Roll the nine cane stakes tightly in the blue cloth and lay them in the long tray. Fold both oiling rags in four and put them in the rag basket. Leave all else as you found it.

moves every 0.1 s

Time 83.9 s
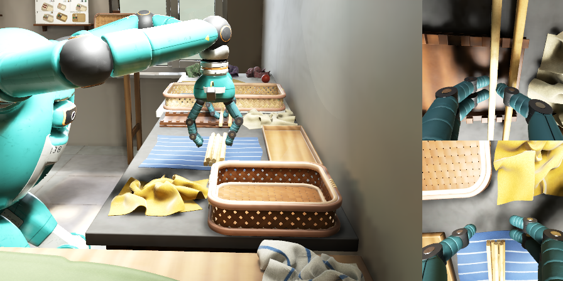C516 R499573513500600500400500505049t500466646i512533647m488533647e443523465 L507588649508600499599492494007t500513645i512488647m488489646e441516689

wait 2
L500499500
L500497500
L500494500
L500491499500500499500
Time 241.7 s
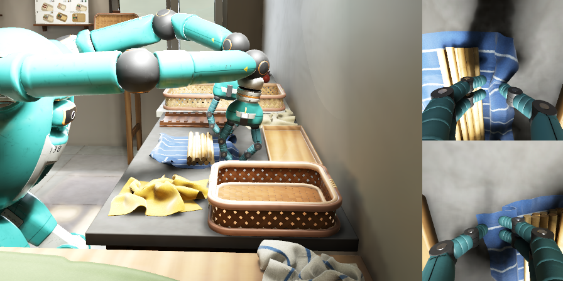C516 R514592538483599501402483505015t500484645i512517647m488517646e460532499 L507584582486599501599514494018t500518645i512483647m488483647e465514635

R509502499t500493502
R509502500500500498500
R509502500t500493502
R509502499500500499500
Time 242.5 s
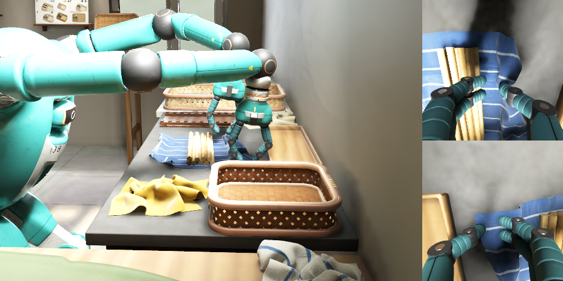C516 R521592538488599501401488505019t500481646i512517647m488517646e461532504 L507584582486599501599514494018t500518645i512483647m488483647e465514635

R501503499t500496502
hold
Rt500497502
hold
Rt500497501 L502500501
L504500503
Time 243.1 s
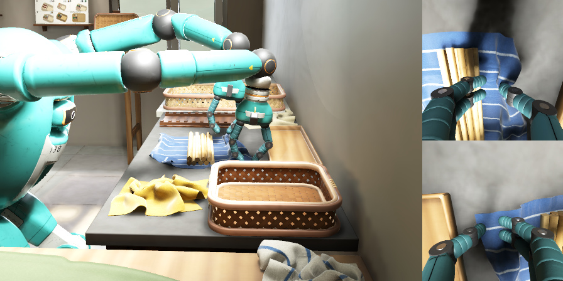C516 R521592538488599501401488505018t500481646i512517647m488517646e461532503 L508584582486599501599514494018t500518645i512483647m488483647e465514635

L506500506
L508500509
L507504509
L505509506
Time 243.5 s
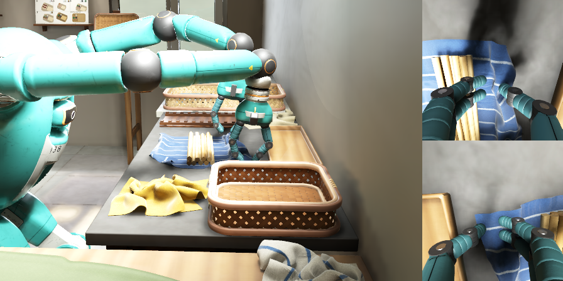C516 R521592538488599501401488505018t500481646i512517647m488517646e461532503 L510585586486599501599514494018t500518645i512483647m488483647e465516636

L503513504
L502515503
L501513502
Rt500497500 L501510501
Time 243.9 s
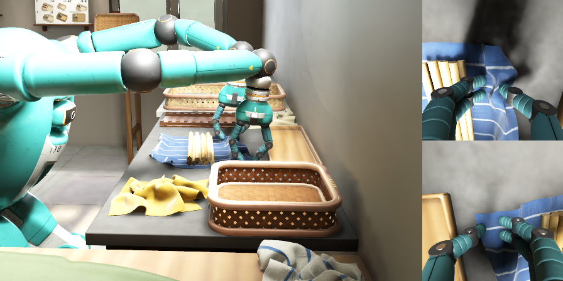C516 R521592538488599501401488505018t500481646i512517647m488517646e461532503 L511590587486599501599514494018t500518645i512483647m488483647e466519636

L501506500
L501505499
Rt500498501 L502505500t500502501
L504504500500500500500
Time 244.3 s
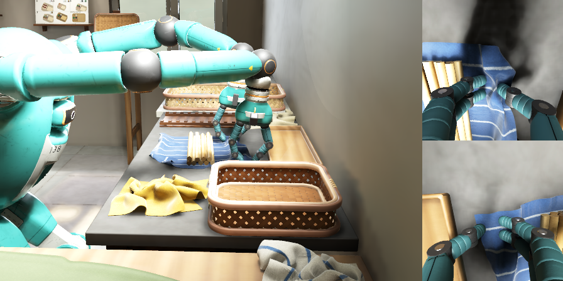C516 R521592538488599501401488505018t500481645i512517647m488517646e461533503 L512591587486599501599514494014t500515644i512483647m488483647e466519636

L507504500t500504502
L509504500t500506503
Rt500499501 L510504500t500507503
L511504500500500500500t500508503
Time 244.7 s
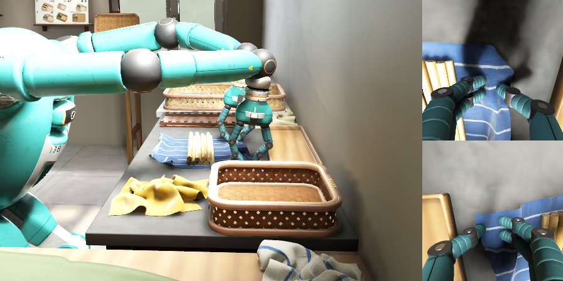C516 R521592538488599501401488505018t500481646i512517647m488517646e461533503 L515591587487599500599513494014t500514644i512483647m488483647e467521633

L512504500t500509503
L511504501t500510503
L510504500501500499500t500511503
L510504500
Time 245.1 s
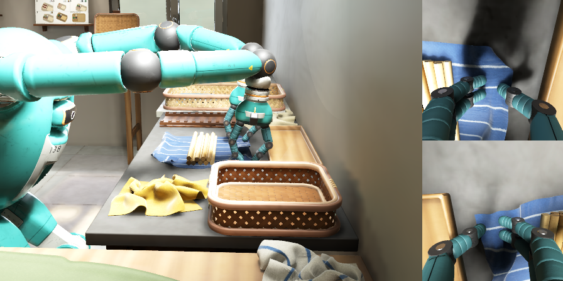C516 R521592538488599501401488505018t500481646i512517647m488517646e461533503 L520591587488599501599512494016t500516644i512483647m488483647e467523629

Rt500499500 L508504500500500500500t500511503
L506505501t500510503
hold
Lt500509504
Rt500500501
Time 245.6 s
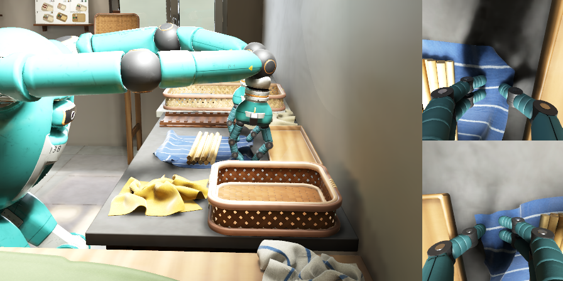C516 R521592538488599501401488505018t500481645i512517647m488517646e461533503 L522591587488599500599512494017t500518645i512483647m488483647e467525627

Lt500510504
Lt500510503
L501505500
R501503500500500500500 L501503500500500500500
R500503500500500499500 L501501500500500499500
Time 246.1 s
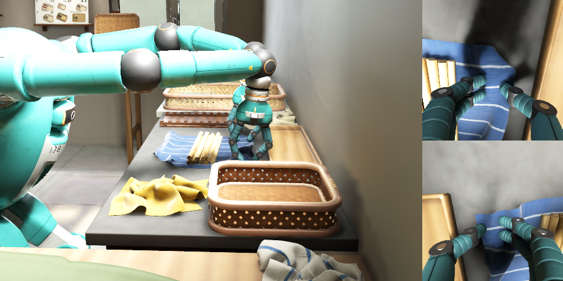C516 R521592538489599501401489505017t500482646i512517647m488517646e461532503 L522590586489599500599511494019t500519646i512483647m488483647e467524627

R500502500499500499500 L501499500500500498500
R500502500499500499500t500499500 L502499499500500497500t500506501
R500502500500500498500 L504500499500500497500t500503500
Rt500499500 L504501498500500497500t500500499
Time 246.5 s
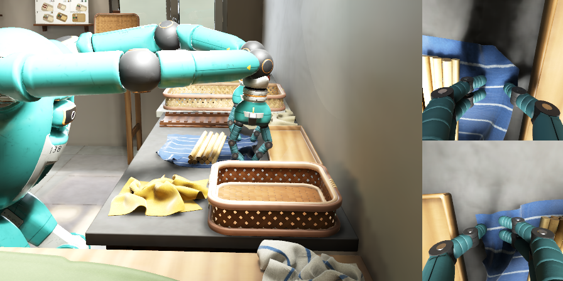C516 R521592538492600501400492505017t500483645i512517647m488517646e461532501 L523590586493600500600507494025t500525647i512483647m488483647e467523629

L503503498t500498499
R500502500 L502504499t500497499
L501505499t500497500
R500502500500500500500 L500505500500500500500t500497500
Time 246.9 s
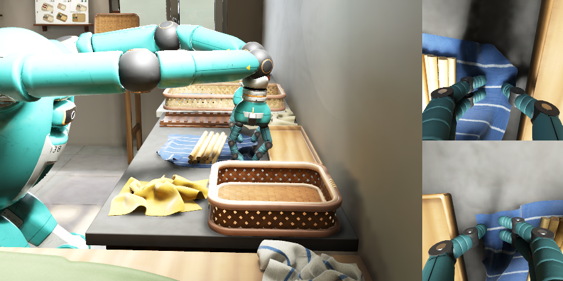C516 R521592538492600501400492505017t500482645i512517647m488517646e461532501 L524591586495600500600505494021t500521646i512483647m488483647e467523628

Rt500498500 Lt500497500
hold
Lt500498500
Lt500498500
hold
Rt500498501 Lt500498500
hold
R500501500 Li500501500m500501500
Rt500502499i500497499m500497499 Lt500499500
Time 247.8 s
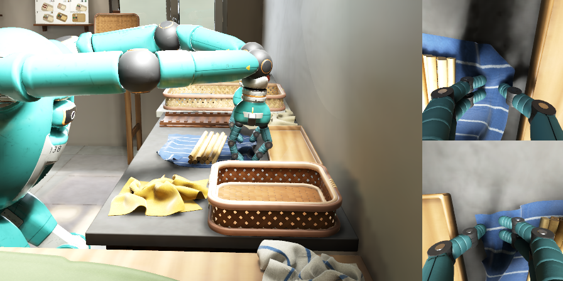C516 R521593538492600501400492505018t500482645i512517647m488516646e461532500 L524591586496600500600504494017t500517646i512483647m488483647e467523629

Rt500506498i500495498m500495498
Rt500507498i500494498m500494498 L498504500
R499501500t500507497i500494498m500495498 Lt500499500
Rt500510496i500492497m500492497 L498504500t500496499i500503499m500503499
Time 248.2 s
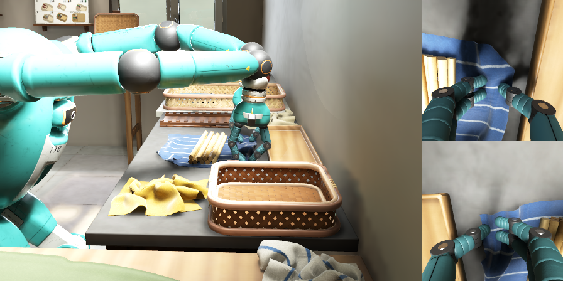C516 R520593538492600501400492505004t500489642i512510644m488511644e461532500 L524591586496600500600504494015t500516645i512484647m488484647e467523629

R499500500t500510496i500492497m500492497 L497504500t500492497i500506498m500506498
R498500500t500508497i500493498m500493498 L497504500t500487494i500510496m500510496
R498500500t500506498i500494499m500494499 L497503500t500486494i500512496m500511496
R498500500t500506498i500493498 L497502500m500509497
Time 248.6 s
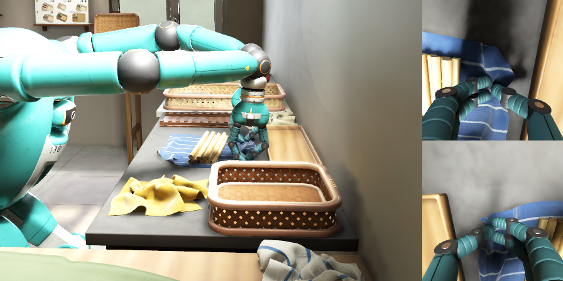C516 R520593538492600501400492505000t500494641i512507644m488505643e460532499 L523592585495600500600505494000t500506641i512491644m488491644e467523629

R498501500t500507498i500493498m500495499 L498501501t500492497m500507498
R498501500i500492497 L498501501i500507498m500507498
R498501500t500508497m500495498 L498501500t500492497
R498501500t500508496i500491496m500494498 L498501500i500508497m500508497
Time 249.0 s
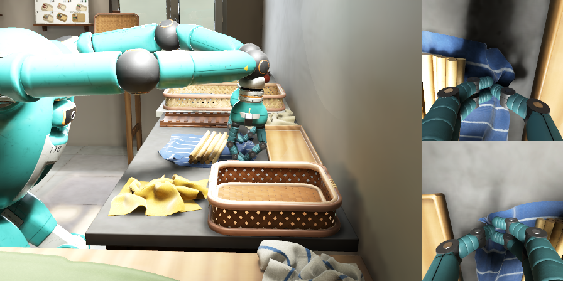C516 R519593538492600501400492505000t500495642i512507645m488504643e460532498 L522592586495600500600505494000t500505642i512493644m488492644e467522630

R498501500i500490496 L498501500t500491496
Rt500508496
Rt500509496
Li500508497
hold
Rm500494498
Ri500489496 Lt500491496
hold
Rm500494497
Rt500510495 Lm500509497
Rm500493497
Lt500490496
R500500500i500489495 L500500500i500509496
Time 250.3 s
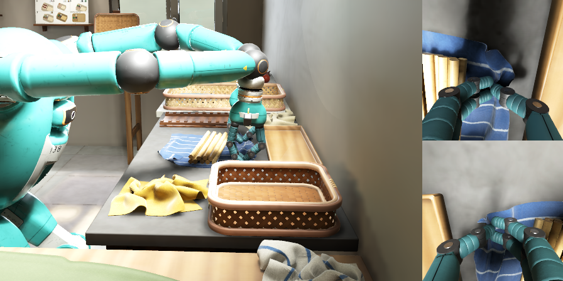C516 R518593538492600501400492505000t500495642i512506646m488502644e460532497 L522592586495600500600505494000t500505642i512493645m488493645e467522631

R500498500 L499498500m500509496
R499495501 L499495500t500490495m500510496
R498492501500500499500 L499492499i500510496
R497490501 L498490499t500490495
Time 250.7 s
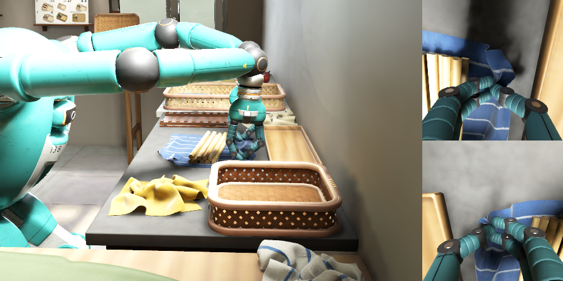C516 R518591538492600501400492505000t500496642i512506646m488501643e460531497 L521590586495600500600505494000t500505643i512493645m488493645e467521631

R497488500500500499500 L496489499
R495487501 L495488499t500489495
R494486501500500499500e498488495 L495487500
R494487500 L495487501
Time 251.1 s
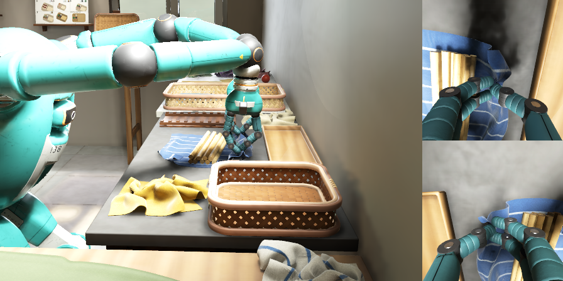C516 R516585539494600501400494505000t500496642i512506646m488501643e459527495 L519584585495600500600505494000t500505643i512493645m488493645e466517633

R494488500 L495488500i500510496
R495491500500500500500 L496491500m500511495
R497493500 L498495500t500489494
hold
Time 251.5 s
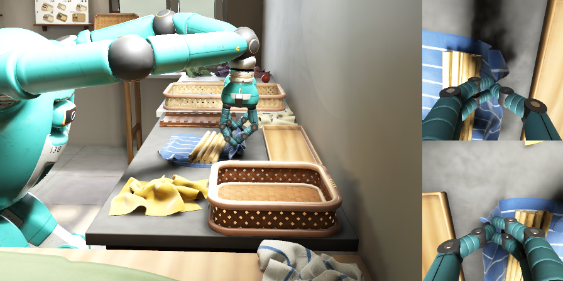C516 R514581539494600500400494505000t500496642i512506646m488501643e458525493 L518580585495600500600505494000t500505643i512494645m488493645e465515634

L500499500
hold
hold
hold
R497498500500500499500 L498500500
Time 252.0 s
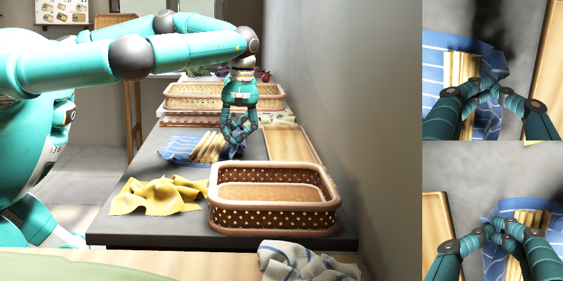C516 R514581539494600500400494505000t500496642i512506646m488501643e458525493 L517580585495600500600505494000t500505643i512494645m488493645e465515634

R494496500 L497499500500500499500
R491492500500500499500 L494498501
R488490500500500499500 L492497501500500498500
R486489500500500498500 L491497501
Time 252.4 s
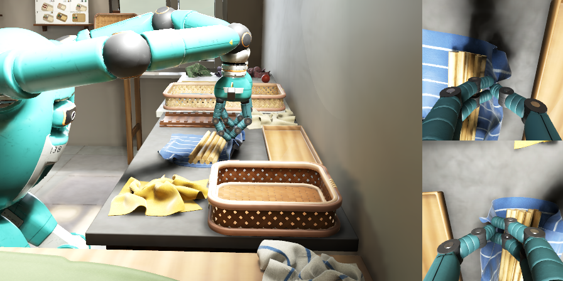C516 R509577539497600500400497505000t500496642i512506646m488501643e456523489 L515579586497600500600503494000t500505643i512494645m488493645e464513637

R484488500500500498500 L490497501500500498500
R485488500500500498500 L490497501e495489508
R486488500 L491496501500500499500
R488489500 L493495501500500499500
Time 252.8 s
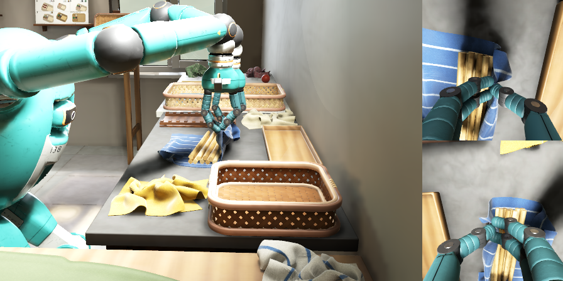C516 R503572539500600500400500505000t500496642i512506646m488501643e453519484 L511578586499600500600501494000t500505643i512494645m488493645e463509641

R491491500500500500500 L494494501500500499500
R494492500 L495494500
R496493500 L496494500
R497494500 L497493500
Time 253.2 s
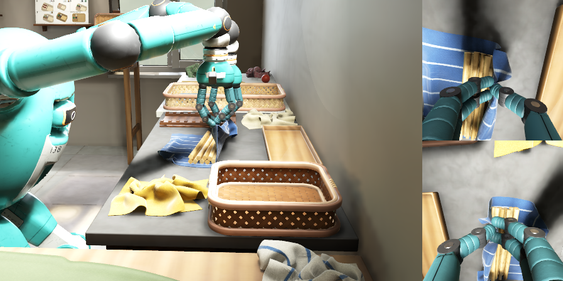C516 R500568539500600500400500506000t500496642i512506646m488501643e452518482 L509575586500600500600500494000t500505643i512494645m488493645e461506643

R497494500 L497494500
R497495500 L497495500
R498497500 L498497500
hold
